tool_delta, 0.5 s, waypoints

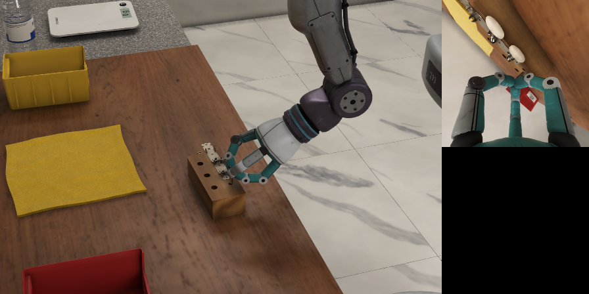R 11 700 929, -78 62 -9, 38 35 -85, 1, tips 0 -8 111, 4 2 109, -7 4 111. Camera 762, 0 57 82, 100 1 0

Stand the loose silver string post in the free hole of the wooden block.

R502499503501500495499t500502498i499500499m503498497
